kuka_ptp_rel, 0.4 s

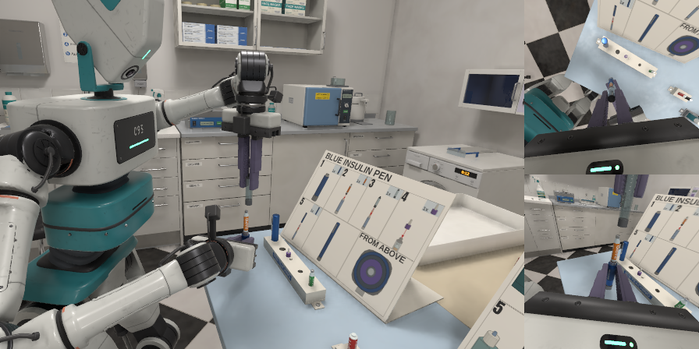R joints 17 45 -27 115 -78 53 -55, 420 -47 91, 17 93 -32, 98 -18 0, 19. L joints 108 4 -82 78 106 -103 140, 426 -38 240, 0 1 -100, 89 -46 0, 16. Torso joints 353. Base. Camera 521 -762 489, -9 95 -30, 99 10 4

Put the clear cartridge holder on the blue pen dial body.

R: PTP_REL {A1 -0.07, A2 0.04, A3 0.05, A4 0.04, A5 0.04, A6 -0.01, A7 -0.04}
R: GRIP(0.0)
L: PTP_REL {A1 -0.43, A2 0.10, A3 -0.36, A4 1.19, A5 -0.12, A6 0.90, A7 4.37}
L: GRIP(11.3)
